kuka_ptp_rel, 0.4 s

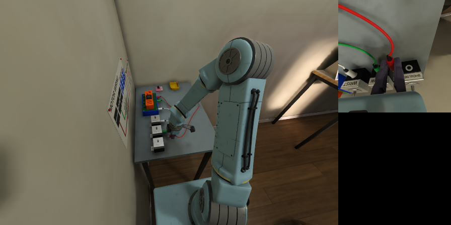R joints 20 29 34 135 -30 23 -62, 410 80 51, 1 14 -99, -100 1 -1, 13. Torso joints 519. Base. Camera 19 170 658, 68 -12 -72, -18 -98 0

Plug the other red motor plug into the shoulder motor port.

PTP_REL {A1 -3.69, A2 -0.81, A3 -2.92, A4 3.52, A5 -0.16, A6 -4.28, A7 4.48}
GRIP(0.5)
